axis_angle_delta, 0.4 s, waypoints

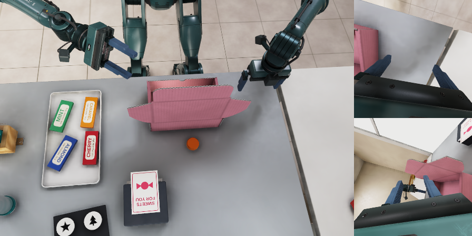R 505 -128 1042, 61 79 -3, 38 -32 -87, 54. L 501 272 872, 0 0 -100, 0 100 0, 110. Base. Camera 907 -75 1635, -38 9 -92, 10 99 5

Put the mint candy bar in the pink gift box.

right position: 6.8 -10.7 -5.0; rotation: 0.49 0.67 -0.56 63.9
base: 0.0 0.0 0.0
